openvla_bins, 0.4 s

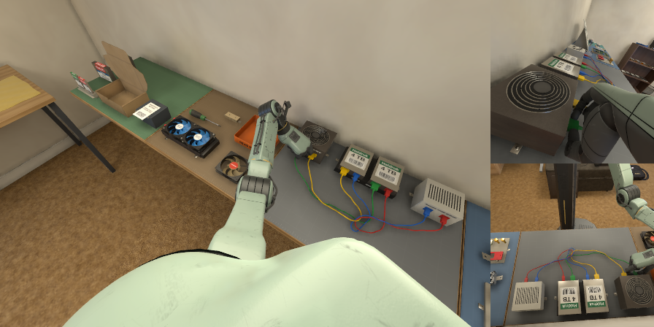R 244 -54 919, 21 40 89, 75 52 -41, 7, tips 17 38 128, 25 74 133, 8 54 75, -14 52 68. Base. Head -42 54. Camera 743, 0 -59 -80

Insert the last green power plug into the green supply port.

127 128 128 128 127 128 0 128 128 128 128 128 128 128 128 128 128 128 128 128 128 128 128 128
